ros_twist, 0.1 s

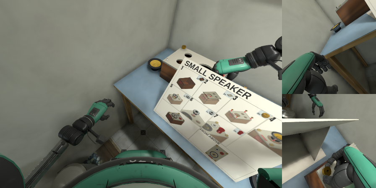R 425 -337 154, 0 -1 -100, 30 95 -1, 10, tips 12 28 125, 19 61 126, 7 45 70, -10 42 62, -22 41 56. L 369 166 -6, 39 -15 -91, -84 35 -41, 46, tips 15 -17 124, 21 -77 125, 4 -77 125, -13 -77 121, -27 -79 109. Base. Head 0 50. Camera 122 -10 527, 56 1 -83, 0 -100 -1

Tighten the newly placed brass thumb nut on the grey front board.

right_twist: {linear: {x: 0.000, y: 0.000, z: 0.000}, angular: {x: 0.00, y: 0.00, z: 0.00}}
right_gripper: {position: 0.000}
right_thumb: {thumb_x: 0.000, thumb_y: 0.000, thumb_z: 0.000}
right_index: {index_x: 0.000, index_y: 0.000, index_z: 0.000}
right_middle: {middle_x: 0.000, middle_y: 0.000, middle_z: 0.000}
right_ring: {ring_x: 0.000, ring_y: 0.000, ring_z: 0.000}
right_little: {little_x: 0.000, little_y: 0.000, little_z: 0.000}
left_twist: {linear: {x: 0.000, y: 0.000, z: 0.000}, angular: {x: 0.00, y: 0.00, z: 0.00}}
left_gripper: {position: 0.046}
left_thumb: {thumb_x: 0.000, thumb_y: 0.000, thumb_z: 0.000}
left_index: {index_x: 0.000, index_y: 0.000, index_z: 0.000}
left_middle: {middle_x: 0.000, middle_y: 0.000, middle_z: 0.000}
left_ring: {ring_x: 0.000, ring_y: 0.000, ring_z: 0.000}
left_little: {little_x: 0.000, little_y: 0.000, little_z: 0.000}
cmd_vel: {linear: {x: 0.000, y: 0.000}, angular: {z: 0.00}}
head: {pan: 0.00, tilt: 0.00}
